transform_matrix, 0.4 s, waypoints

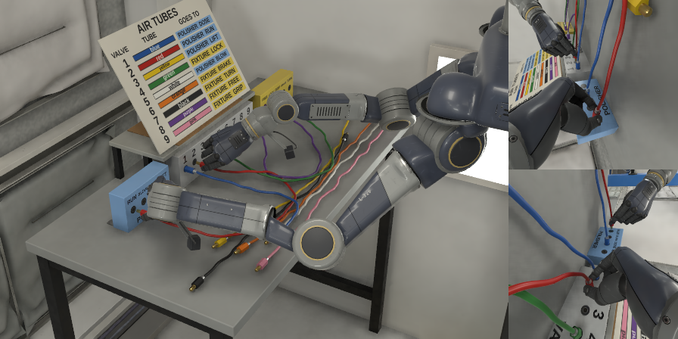R 682 114 54, 76 -1 -65, 1 100 0, 2, tips 17 34 124, 16 58 126, 6 45 63, -11 43 56, -22 42 51. L 679 353 55, 76 -1 -65, 1 100 -1, 1, tips 16 -36 124, 17 -59 126, 6 -45 62, -10 -43 56, -22 -42 51. Base. Camera -170 1330 933, 44 -74 -52, -87 -50 -1
right matrix: -0.646 0.006 0.763 0.682 0.000 1.000 -0.008 0.114 -0.763 -0.005 -0.646 0.054; gripper: 0.002; thumb: 0.017 0.034 0.124; index: 0.016 0.058 0.126; middle: 0.006 0.045 0.063; ring: -0.011 0.043 0.056; little: -0.022 0.042 0.051
left matrix: -0.649 0.008 0.761 0.679 0.000 1.000 -0.010 0.353 -0.761 -0.006 -0.649 0.055; gripper: 0.001; thumb: 0.016 -0.036 0.124; index: 0.017 -0.059 0.126; middle: 0.006 -0.045 0.062; ring: -0.010 -0.043 0.056; little: -0.022 -0.042 0.051
base: 0.000 0.000 0.000

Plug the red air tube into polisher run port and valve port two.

right matrix: -0.682 0.006 0.732 0.686 0.005 1.000 -0.004 0.112 -0.732 0.001 -0.682 0.056; gripper: 0.000; thumb: 0.018 0.050 0.119; index: 0.018 0.044 0.121; middle: 0.006 0.044 0.064; little: -0.021 0.042 0.051
left matrix: -0.673 0.034 0.739 0.685 0.019 0.999 -0.028 0.354 -0.739 -0.005 -0.673 0.055; gripper: 0.000; thumb: 0.017 -0.050 0.119; index: 0.019 -0.043 0.120; middle: 0.006 -0.045 0.063; ring: -0.010 -0.043 0.055; little: -0.021 -0.042 0.051
